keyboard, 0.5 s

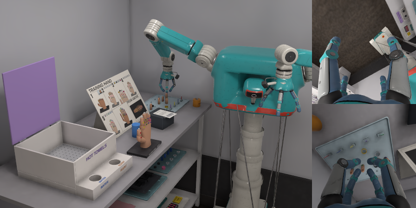R 70 799 2318, -1 100 -1, -100 -1 5, 25, tips 0 -19 123, 19 0 124, 0 19 124, -19 0 123. L 494 571 1452, 0 100 0, -93 0 36, 126, tips 0 73 123, 73 0 123, 0 -73 123, -73 0 123. Base. Camera 921, 0 36 93, 100 0 0

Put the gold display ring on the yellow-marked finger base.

R> f41 w1 e1
